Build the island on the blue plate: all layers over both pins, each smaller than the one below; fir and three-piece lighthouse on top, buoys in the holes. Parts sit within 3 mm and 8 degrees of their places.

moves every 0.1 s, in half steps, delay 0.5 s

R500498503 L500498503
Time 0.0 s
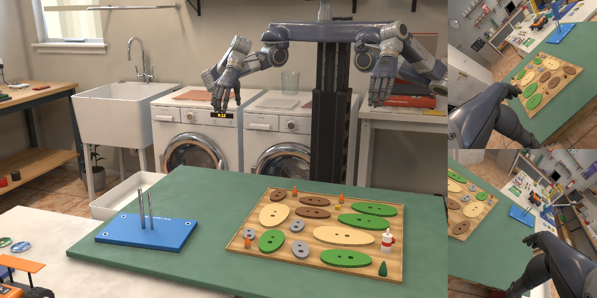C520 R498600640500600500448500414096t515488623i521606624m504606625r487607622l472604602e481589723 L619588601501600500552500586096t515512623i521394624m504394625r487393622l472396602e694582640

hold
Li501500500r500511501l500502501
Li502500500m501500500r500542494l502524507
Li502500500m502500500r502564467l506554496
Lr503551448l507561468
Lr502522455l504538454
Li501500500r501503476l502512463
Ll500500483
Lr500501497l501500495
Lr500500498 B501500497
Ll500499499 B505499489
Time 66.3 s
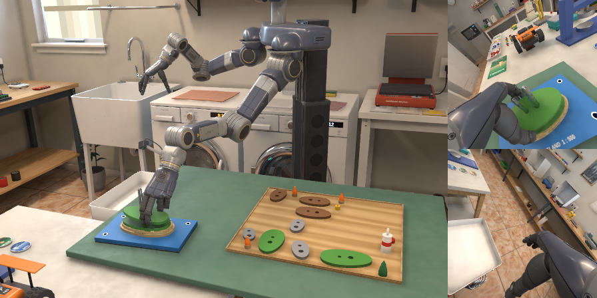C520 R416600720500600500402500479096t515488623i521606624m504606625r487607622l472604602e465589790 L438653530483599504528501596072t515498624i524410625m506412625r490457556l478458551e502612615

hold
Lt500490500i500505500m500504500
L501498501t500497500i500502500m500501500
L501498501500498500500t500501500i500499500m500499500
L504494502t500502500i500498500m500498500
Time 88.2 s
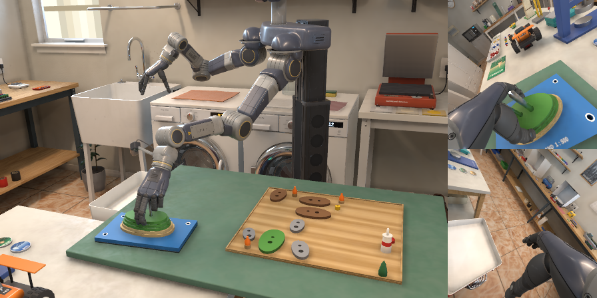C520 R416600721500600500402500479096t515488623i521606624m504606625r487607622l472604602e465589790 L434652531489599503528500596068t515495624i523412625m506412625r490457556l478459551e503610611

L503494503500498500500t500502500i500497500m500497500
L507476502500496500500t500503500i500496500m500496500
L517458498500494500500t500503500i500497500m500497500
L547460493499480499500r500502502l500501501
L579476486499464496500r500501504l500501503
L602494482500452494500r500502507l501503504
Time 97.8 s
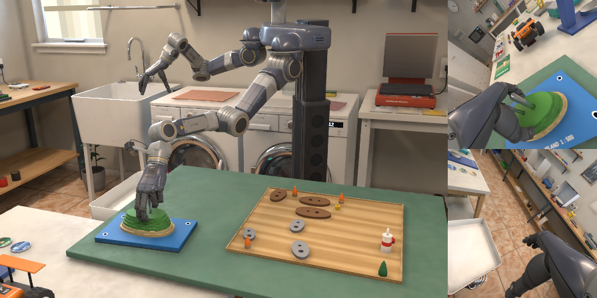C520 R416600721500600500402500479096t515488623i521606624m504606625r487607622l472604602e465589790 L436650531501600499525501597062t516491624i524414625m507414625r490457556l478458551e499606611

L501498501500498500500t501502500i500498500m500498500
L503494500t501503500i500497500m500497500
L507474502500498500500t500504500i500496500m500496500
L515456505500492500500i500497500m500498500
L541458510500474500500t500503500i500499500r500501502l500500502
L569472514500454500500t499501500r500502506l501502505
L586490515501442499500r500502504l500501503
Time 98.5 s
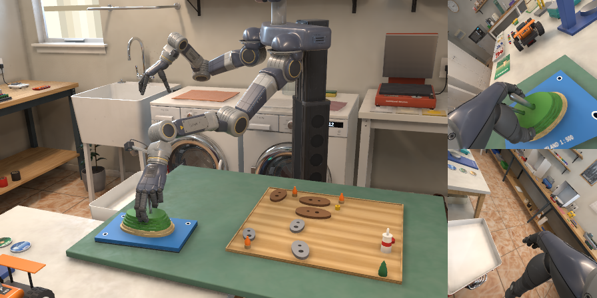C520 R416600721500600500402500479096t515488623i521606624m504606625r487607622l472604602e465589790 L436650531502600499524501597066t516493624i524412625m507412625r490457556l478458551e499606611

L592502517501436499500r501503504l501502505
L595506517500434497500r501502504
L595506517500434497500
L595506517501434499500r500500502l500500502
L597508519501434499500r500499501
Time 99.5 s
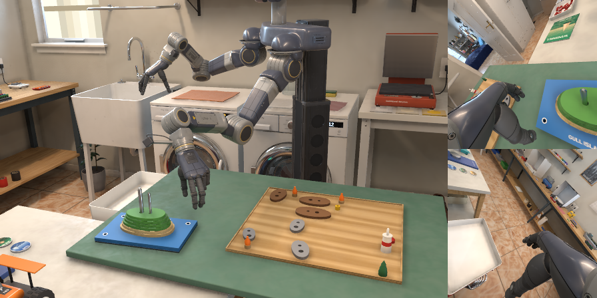C520 R416600721500600500402500479096t515488623i521606624m504606625r487607622l472604602e465589790 L469643537501600501447500585073t515497624i524409625m507410625r491461564l479461558e504616617

L595506517501434499500e498492494
L597506516500434497500e486484496
L594506518501434499500e481478493
L594506518501434499500e480472486
L594506518501434499500e484466479
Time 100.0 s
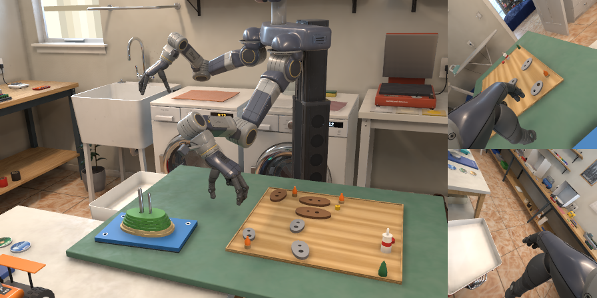C520 R416600721500600500402500479096t515488623i521606624m504606625r487607622l472604602e465589790 L495645541500600502407499538073t515497624i524409625m507410625r490460566l478461559e508618615

L594506518501434499500e492464470
L595506517501436499500e501462462
L595506517501436499500e511462455
L594508518499436499500e521464449
L590516517499438499500e529464448
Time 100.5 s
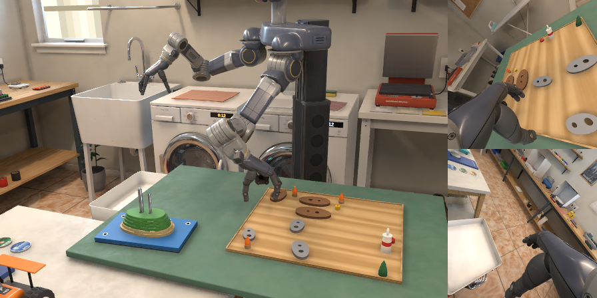C520 R416600721500600500402500479096t515488623i521606624m504606625r487607622l472604602e465589790 L521647546499600503403499476073t515497624i524409625m507410625r490460566l478461559e505614613

L581522516501444499500e531458448
L554532513501462499500e525468462
L527536506500482500500e515482481
L510522502500494500500e506494495
L503506503e502498496
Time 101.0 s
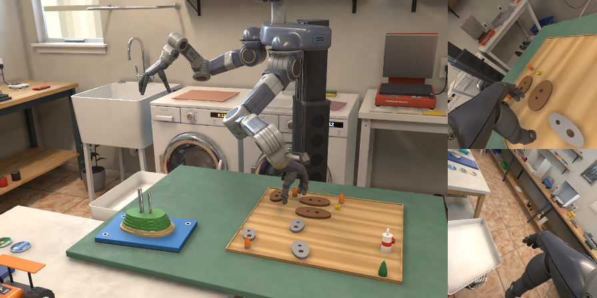C520 R417600720500600500402500479096t515488623i521606624m504606625r487607622l472604602e465589790 L549650551497600502440500420073t515497624i524409625m507410625r490460566l478461559e508602599

hold
hold
L500516503499498499500
L497532503499496499500
L497532503
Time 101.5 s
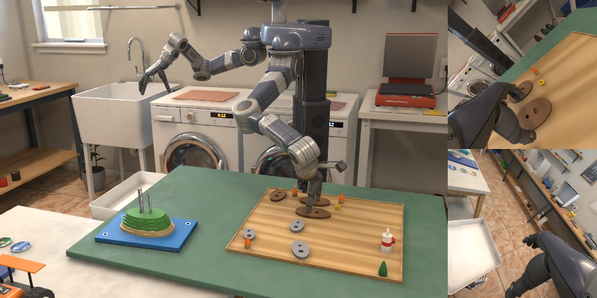C520 R416600720500600500402500479096t515488623i521606624m504606625r487607622l472604602e465589790 L559658552497600502462501408073t515497624i524409625m507410625r490460566l478461559e513597593

L500522503
L503510503
hold
Li499500500m500499500
hold
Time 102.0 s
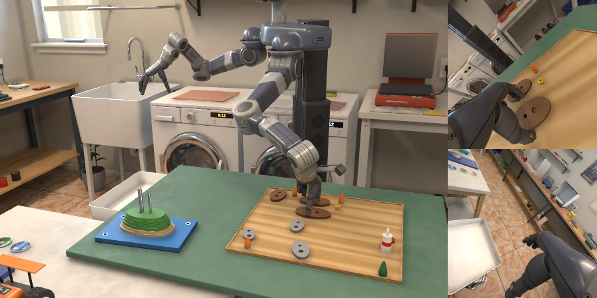C520 R417600721500600500402500479096t515488623i521606624m504606625r487607622l472604602e465589790 L559661553497600502463501407073t515497624i524409625m507410625r490460566l478461559e513599594

L501502501t500495500i499504500m500504500
Li500505500m500505500
Lt500494500
Lt500494500i500505500m500505500
Lt500494500i500505500m500505500
Lt500494500i500506500m500505500
Lt500494500i500506500m500505500
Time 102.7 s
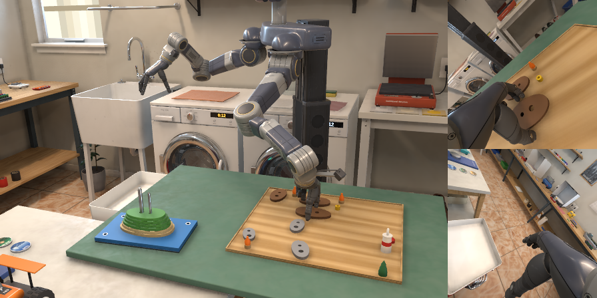C520 R417600721500600500402500479096t515488623i521606624m504606625r487607622l472604602e465589790 L558664553498600502463501407072t515497624i524410625m506410625r490460566l478461559e514600594

Lm500505500
Lt500494500i500506500m500501500
Lt500499500
Li500505500
Li500505500
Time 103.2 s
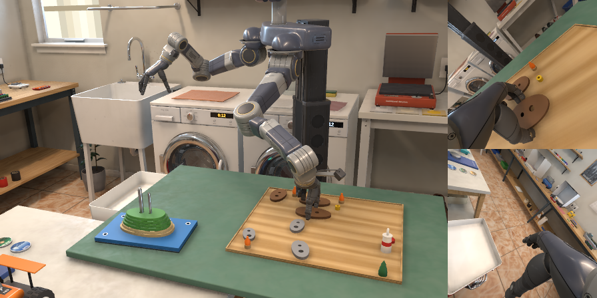C520 R416600721500600500402500479096t515488623i521606624m504606625r487607622l472604602e465589790 L558664553498600502463501407061t515493624i524415625m506418625r490460566l478461559e514600594

Li500505500
Li500505500
Lt501495500i500502500m500501500
Lt501489500i499505500m500504499r500499498l501500499
Lt501482500i499508500m500507499r500500497l501500497
Lt501481499i499509500m500509499
L501498501i499509499r500500497
L500478500i499509499m500509498r500500497l500500498
L494452500500506500500l500500498e479472497
L472440495500522500500r500500497l500499498e455462510
L444442491500540500500e442474531
L423452488500556500500r500500497l500499498e438490547
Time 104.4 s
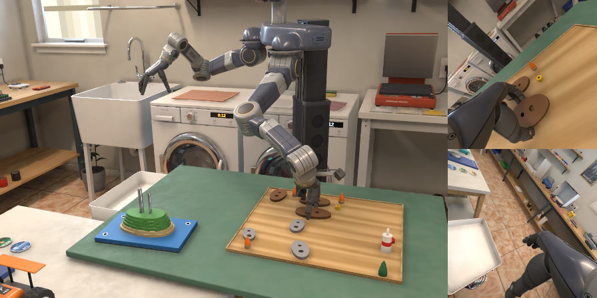C520 R416600721500600500402500479096t515488623i521606624m504606625r487607622l472604602e465589790 L558664553498600501463500407057t515490625i524418626m506418625r491460563l479461557e514600594

L411466488500564500500e438498557
L409474485500564500500
L409474485500566500500r499499499l500499498
L409474485500566500500
L409474485499566501500e463498554
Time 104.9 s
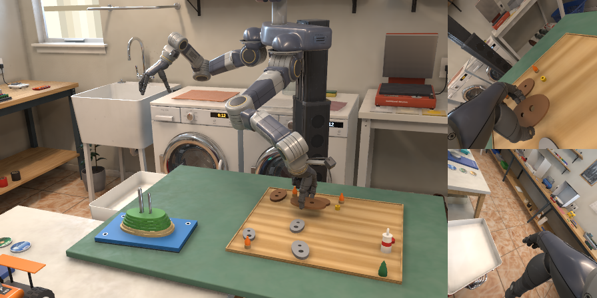C520 R417600720500600500402500479096t515488623i521606624m504606625r487607622l472604602e465589790 L550651551498600502444500417057t515490625i523418625m506419625r491460559l479460554e502594600

L409474485499566501500i500508499r500499499e466492552
L409474485500564500500
L409474485499564499500
L409474485499566501500t500482498r500498499
L409474485499566501500
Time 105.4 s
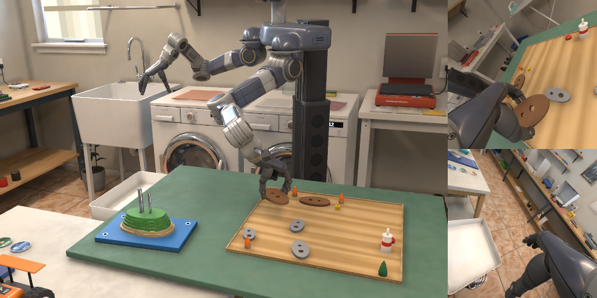C520 R416600720500600500402500479096t515488623i521606624m504606625r487607622l472604602e465589790 L524644547500600503406501466057t515490625i523418625m506419625r490459557l478458551e489594616

L409474485499566501500
L410474486499566501500
L410474486499566501500
L409472485499566501500
L409474485500566500500e490478509
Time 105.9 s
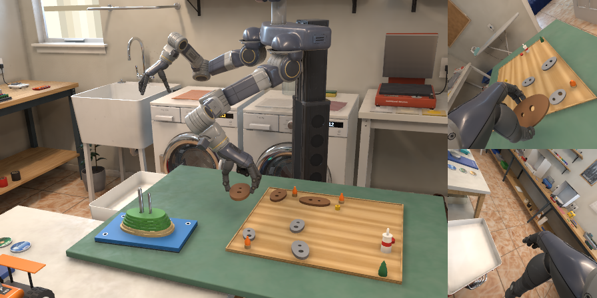C520 R416600721500600500402500479096t515488623i521606624m504606625r487607622l472604602e465589790 L498637542501600502404501529057t515490625i524419625m507419625r490458556l478458551e484594627

L410474483500566500500
L410474483500564503500
L410474483500564503500
L412474485499566501500
L413476483499564501500e499462474
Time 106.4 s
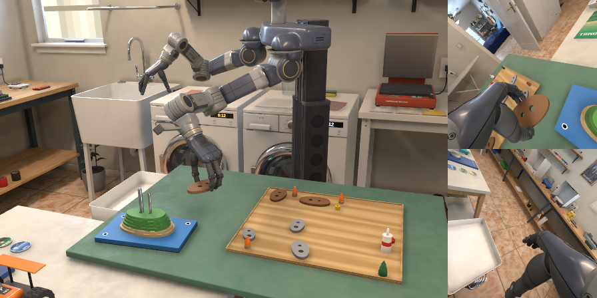C520 R416600721500600500402500479096t515488623i521606624m504606625r487607622l472604602e465589790 L472630537503600501440501580057t514490624i524419625m507419625r490457556l478458551e481591633

L419482487500560503500
L443502489500544503500
L468522494500524503500
L487520498500510503500
L500506500
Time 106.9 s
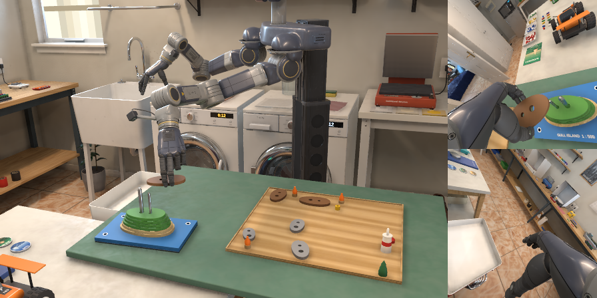C520 R416600721500600500402500479096t515488623i521606624m504606625r487607622l472604602e465589790 L449624533503600500493501600057t514490624i524419625m507419625r490457556l478458551e480585630

Lt502483498
hold
hold
L504504502
L504510502
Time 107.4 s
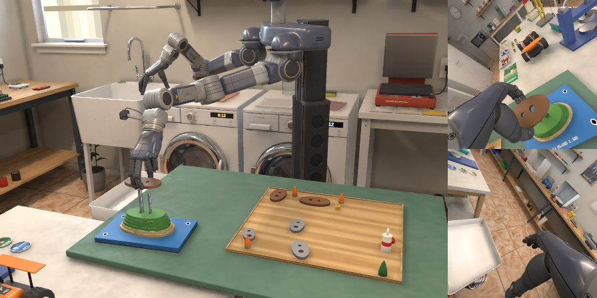C520 R416600721500600500402500479096t515488623i521606624m504606625r487607622l472604602e465589790 L435625531502600498527501596057t514490624i524419625m507419625r490457556l478458551e481581624

L504512502
L503510500
L503512500
L504512502
L503506503
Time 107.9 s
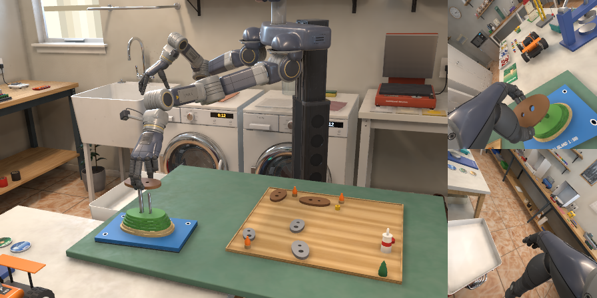C520 R416600721500600500402500479096t515488623i521606624m504606625r487607622l472604602e465589790 L435626531502600498527501596057t515491624i524419625m507419625r490457556l478458551e481582625

hold
hold
hold
L503514500
L503532500
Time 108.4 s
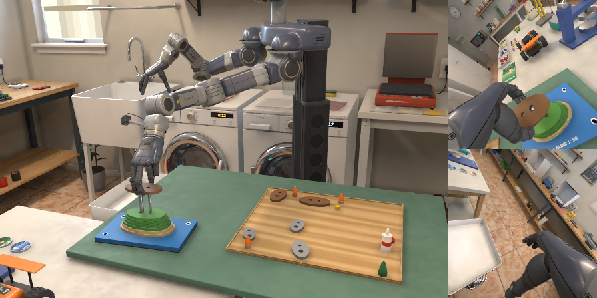C520 R416600721500600500402500479096t515488623i521606624m504606625r487607622l472604602e465589790 L435630531502600498527501596057t515491624i524419625m507419625r490457556l478458551e481583624

L503544503
L503548503
L503550500
L504546502
L504532502
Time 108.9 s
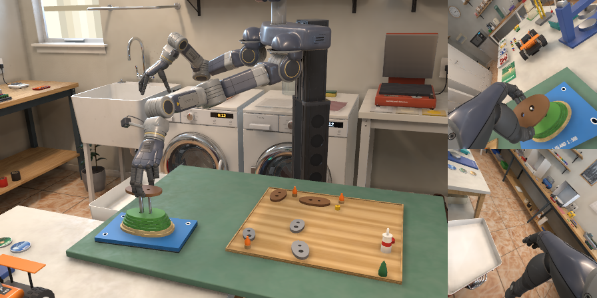C520 R416600721500600500402500479096t515488623i521606624m504606625r487607622l472604602e465589790 L435632531502600498527501596057t515491624i524419625m507419625r490457556l478458551e482584624

L503520503
L501508501500500500500
hold
hold
L504498502
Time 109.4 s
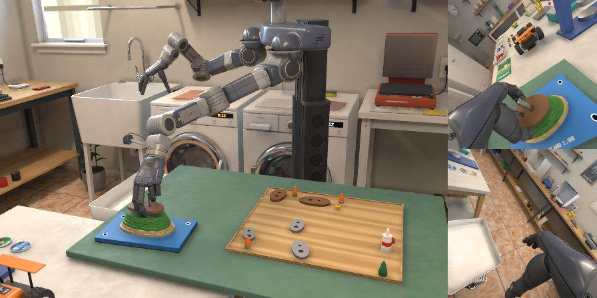C520 R416600721500600500402500479096t515488623i521606624m504606625r487607622l472604602e465589790 L435646531502600498527501596057t515491624i524419625m507419625r490457556l478458551e484591623

Lt500487499i499506500m499506499
Lt500495500i500502500m500502500
Lt500501500i500499500m500499500
Lt500502500i500498500m500498500
L503492503t500503500i500497500m500497500
L503472503t500504500i500496500m500496500
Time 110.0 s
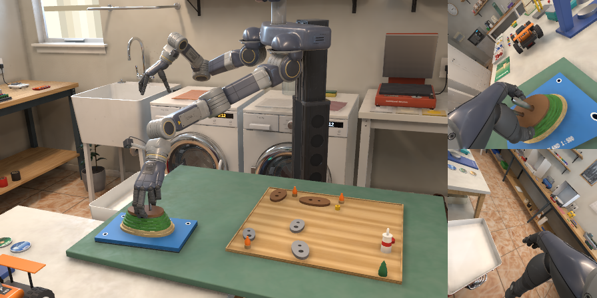C520 R416600721500600500402500479096t515488623i521606624m504606625r487607622l472604602e465589790 L435648531502600499527501596057t515491624i524419625m507419625r490457556l478458551e485592622

L504446502t500503500i500496500m500496500r500501501l500500501e487470506
L515424505t500501500r500502504l500502504
L529418512t500499500l500501503
L560444522r500501506l501502505
L590478529501502499500r500501505l500500503
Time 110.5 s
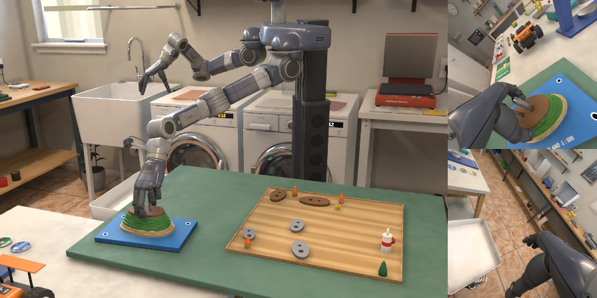C520 R416600721500600500402500479096t515488623i521606624m504606625r487607622l472604602e465589790 L435645531502600499527501596064t515494624i524415625m506415625r490457556l478458551e484591623

L610502533r500501504l500500503e489516557
L618516537r500500502l500500502e495522552
L621522537r500500502e500524545
L624522537e504524534
L622520538l501500501e507526526
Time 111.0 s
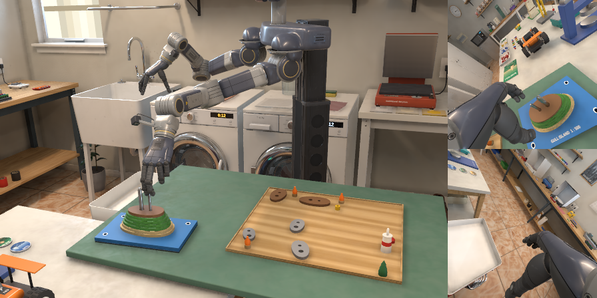C520 R416600721500600500402500479096t515488623i521606624m504606625r487607622l472604602e465589790 L447630535502600499527501596067t515495624i524412625m506413625r490459562l478460556e479587634

L621520537r500500501e509528516
L621520537e511528506
L621520537l500501501e513530497
L621520537e516532488
L621522537500502500500e520534480
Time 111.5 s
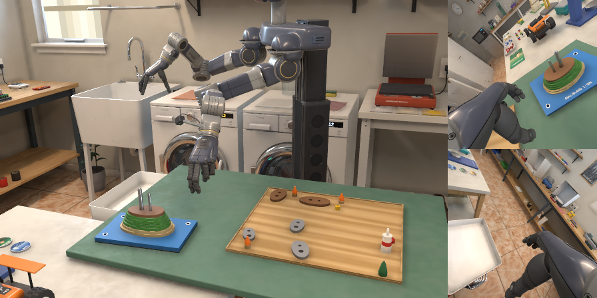C520 R416600721500600500402500479096t515488623i521606624m504606625r487607622l472604602e465589790 L480635545502600499528501596067t515495624i524412625m506413625r490460565l478460558e479593646

L620520535e522534470
L621520537e526536460
L620520538501500499500e533538452
L620520538e540538443
L621520537e551540436
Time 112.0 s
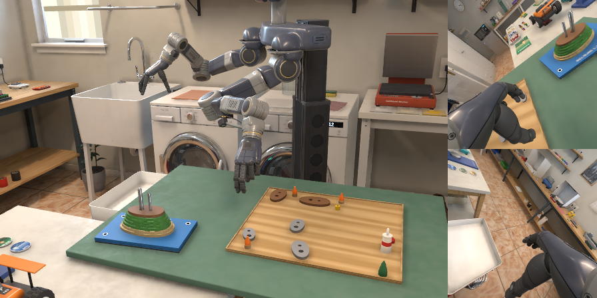C520 R416600721500600500402500479096t515488623i521606624m504606625r487607622l472604602e465589790 L510640554502600498528501596067t515495624i524412625m506413625r490460566l479461560e482600646

L618520537e562540434
L611526535e566540442
L597530531e565536453
L564538521e544526477
L533540510e518514500
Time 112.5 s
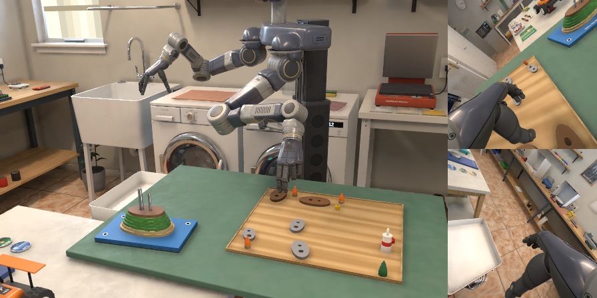C520 R416600721500600500402500479096t515488623i521606624m504606625r487607622l472604602e465589790 L542646564502600498529501596067t515495624i524412625m506413625r490460566l479461560e491610634

L512526505
hold
hold
hold
hold
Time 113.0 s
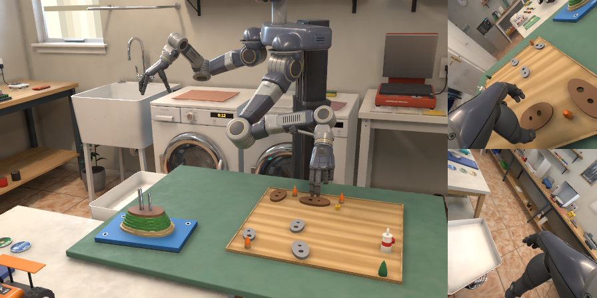C520 R417600721500600500402500479096t515488623i521606624m504606625r487607622l472604602e465589790 L567656572502600499529501596067t515495624i524412625m506413625r490460566l479461560e508621620

hold
L500500500
hold
hold
L501498499
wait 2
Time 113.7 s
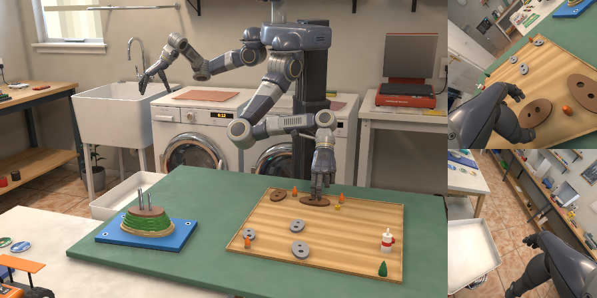C520 R417600721500600500402500479096t515488623i521606624m504606625r487607622l472604602e465589790 L567657572503600499529500596067t515495624i524412625m506413625r490460566l479461560e508621620

L499518501500504500500
L497536503500508500500
L499536501
L501526501
L503514500
hold
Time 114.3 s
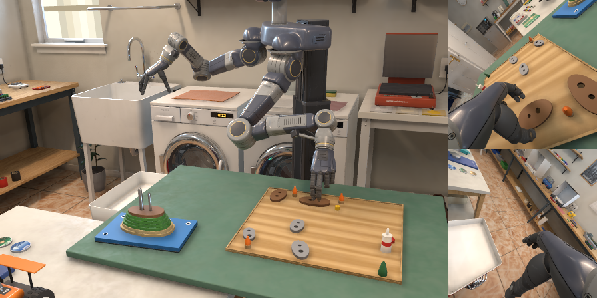C520 R416600721500600500402500479096t515488623i521606624m504606625r487607622l472604602e465589790 L567657572503600499529500596067t515495624i524412625m506413625r490460566l479461560e508621621

Lm500499500
Lt500499500
Lt500495500i499505500m500504500
Li500506500m500505500
Lt500494500
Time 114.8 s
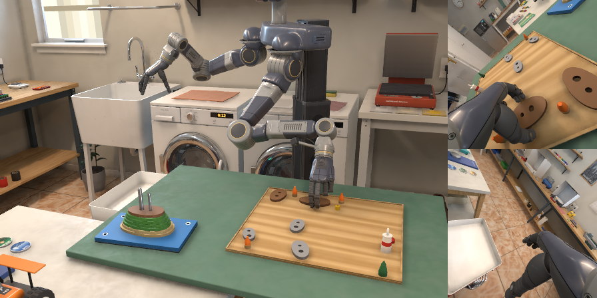C520 R416600721500600500402500479096t515488623i521606624m504606625r487607622l472604602e465589790 L566664572502600499532501595067t515495624i524412625m506413625r490460566l479461560e508623623

Li500506500m500505500
Lt500494500m500505500
Lm500505500
Lt500499500i500505500m500505500
Li500505500m500505500
Lm500505500
Li500501500m500499500
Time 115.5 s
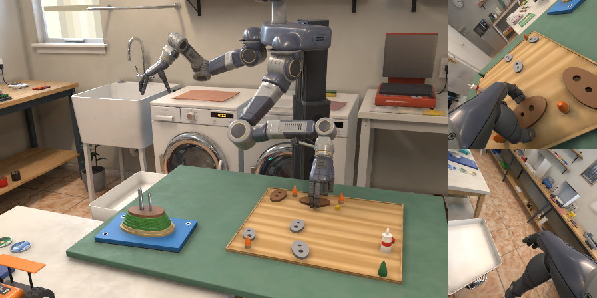C520 R416600721500600500402500479096t515488623i521606624m504606625r487607622l472604602e465589790 L566664572503600499532501595061t515493624i524415625m506418625r490460566l479461560e508623623

L503502503500500500500t500492500i499503500m500502499r500500499l500500499
Lt501485500i499505500m500504499r500500497l501500498
L501498501t501482499i499508500m500508498l501500497
L499478499r500500497e495494491
L495456497t500484498i500507499m500512497r500500497l501500497e494488487
L472444490r500500497e479480497
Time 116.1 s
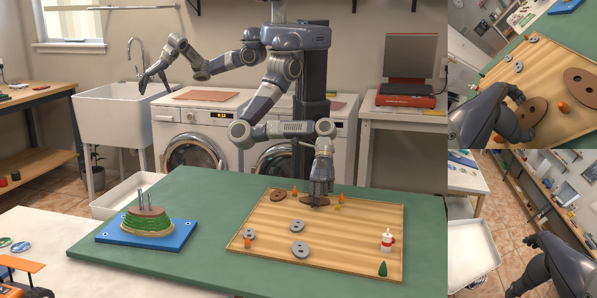C520 R416600721500600500402500479096t515488623i521606624m504606625r487607622l472604602e465589790 L566664572502600498532501595058t515493624i524417625m506423625r490460566l479461560e508623623

L444442483r500500497l500500498e458472513
L416452475r500500497l500500498e440464535
L398464470e433458551
L390470467i499505500r500499497l500499498e436456560
L390472467500498500500e444456560
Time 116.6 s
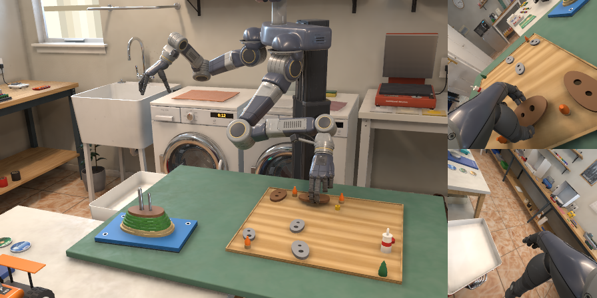C520 R416600721500600500402500479096t515488623i521606624m504606625r487607622l472604602e465589790 L566659571503600498532501595052t515489624i524421625m507423625r490460562l479461556e507622622

L390472467e454456557
L390472467t501483498r499499499l500499499e462458550
L390470467e469460543
L392470465499498501500e475462535
L392472465r500498499l500499499e479462527
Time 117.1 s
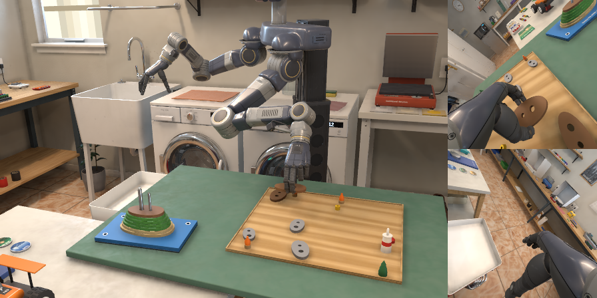C520 R416600721500600500402500479096t515488623i521606624m504606625r487607622l472604602e465589790 L542648564503600498532501595052t515489624i524422625m507423625r491460558l479461553e493612631

L390472467
L390472467500500500500
L390472467500498500500
L390470467e489468494
L390470467e490466485
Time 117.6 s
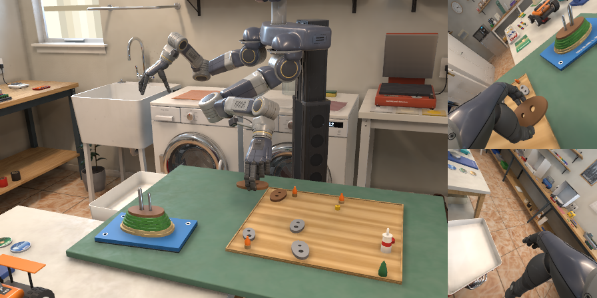C520 R416600721500600500402500479096t515488623i521606624m504606625r487607622l472604602e465589790 L511640555502600499530501595052t515489624i523422626m507423625r490459557l478459552e483600644

L392470465e493470474
L393472467500498503500e496472469
L393472467
L391472468
L400476471
